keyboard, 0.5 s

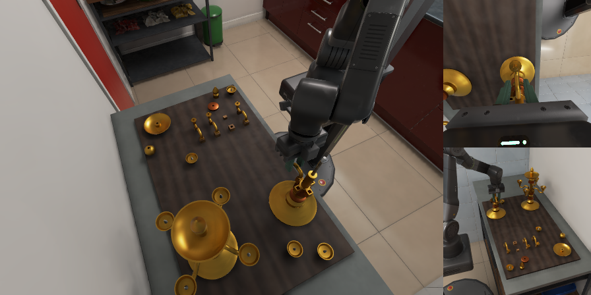R 178 535 281, 7 99 -10, 92 -2 40, 26. Base. Camera 1581, -4 84 54, 100 4 0

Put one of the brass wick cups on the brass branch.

> a23 r42 s17 z38
